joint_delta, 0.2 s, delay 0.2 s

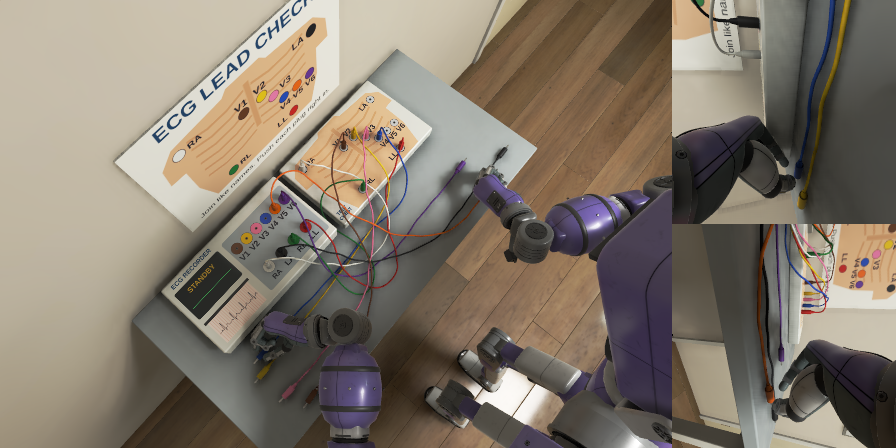R joints 31 54 -47 133 -29 -94 27, 403 -318 27, 20 -80 -57, 98 19 8, 5, tips 15 32 124, 16 61 126, 6 43 74, -10 40 66. L joints 63 42 -59 102 -13 -94 31, 543 331 28, 4 82 -57, -100 -1 -7, 5, tips 15 -32 124, 15 -62 126, 7 -43 74, -10 -40 66. Torso joints 421. Base. Camera 401 243 1054, 20 -21 -96, -75 -66 -1

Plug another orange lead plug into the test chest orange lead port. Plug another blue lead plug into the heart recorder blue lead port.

R491491492471484521517501t500500500i501501500m500500500r500500500 L488492495477487518515501t500499500i501501500m500500500r500500500 B500500500
